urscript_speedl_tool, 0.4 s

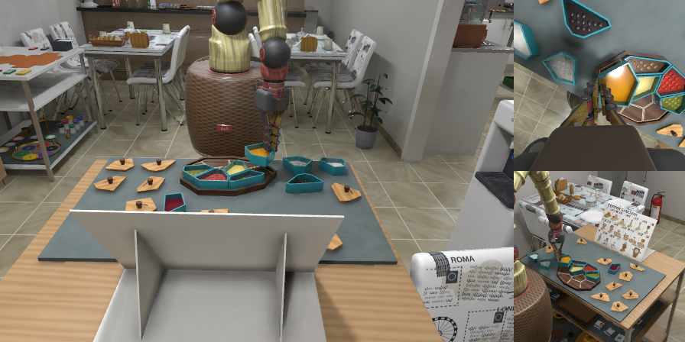R 54 486 1046, -1 100 0, -80 -1 -60, 3. Base. Camera 599, 1 48 87, 100 -3 0

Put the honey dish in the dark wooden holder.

speedl(in_tool([-0.003, 0.000, 0.017, 0.00, 0.00, 0.01]), a=5)
rq_move(255)
set_base([0.000, 0.000, 0.000])
